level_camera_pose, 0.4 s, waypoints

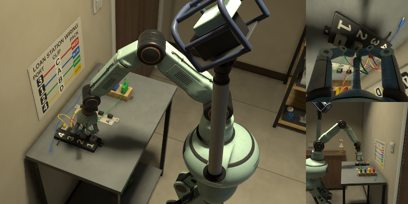R -238 1374 1179, -19 98 9, -90 -21 38, 15, tips 0 -15 132, 13 6 133, -15 7 133. Base. Camera 1435, 4 70 71, 100 -5 0
R440843545481598509410479538015t500500500i500500500m500500500 B500500500

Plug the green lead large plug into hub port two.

R440844544480597511410478538000i496500498m505499498
